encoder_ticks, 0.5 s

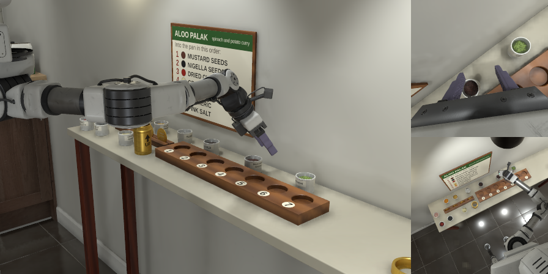R joints 67 94 -93 96 -114 64 55, 865 -213 90, 55 -18 -82, -31 -95 0, 68. Torso joints 670. Camera 27 -1226 536, 51 81 -31, 85 -53 0
2812,3117,989,3145,747,2773,2668,68,670

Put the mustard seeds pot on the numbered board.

2820,3118,990,3191,740,2778,2683,68,670
